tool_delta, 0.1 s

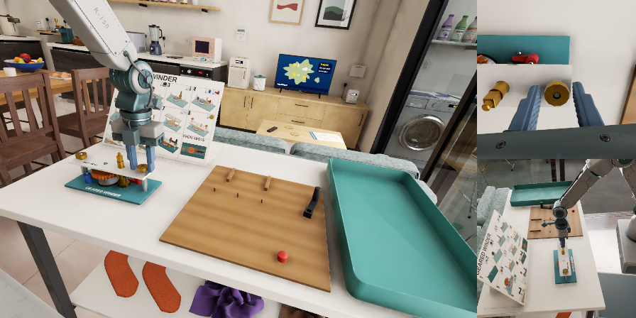R -223 319 532, 0 100 0, 99 0 -13, 36. Camera 406, 4 46 89, 100 -10 0

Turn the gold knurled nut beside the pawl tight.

R500500500500500441500
